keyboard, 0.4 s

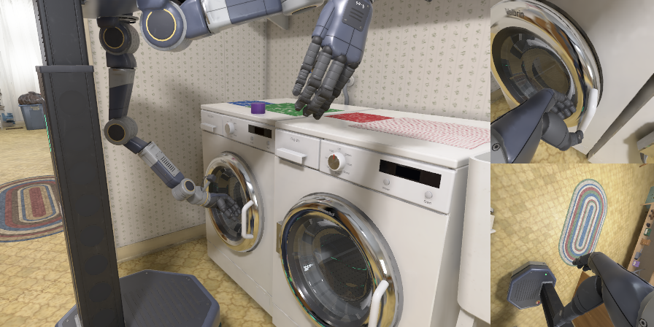R 112 34 565, -41 71 58, -11 59 -80, 96, tips 15 -12 123, 21 106 124, 4 106 125, -13 107 122, -28 104 102. L -42 570 1236, 69 71 -18, -28 2 -96, 38, tips 15 -21 124, 21 -73 125, 4 -73 125, -12 -73 122, -28 -75 109. Camera 1041, 0 28 96, 100 1 0

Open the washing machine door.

L> d29 f17 s9 k1 j1 x18 thumb 0 -13 0 index 0 12 0 middle 0 11 0 ring 0 12 0 little 0 11 0
